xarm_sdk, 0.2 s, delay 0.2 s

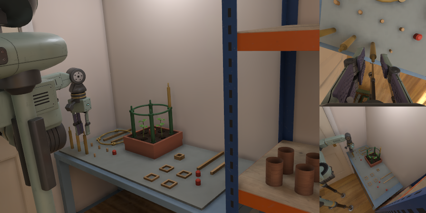R 614 223 122, 0 0 -100, 14 -99 0, 30. Base. Camera -314 -734 543, 83 50 -25, 50 -87 -7
arm.set_servo_cartesian([613.8, 223.4, 121.6, 179.8, 0.1, 7.9])
arm.set_gripper_position(210)
base.move(0.0, 0.0, 0.0)

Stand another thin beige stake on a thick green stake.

arm.set_servo_cartesian([614.0, 223.0, 86.6, 179.8, 0.0, 7.9])
base.move(-0.1, 0.0, 0.0)
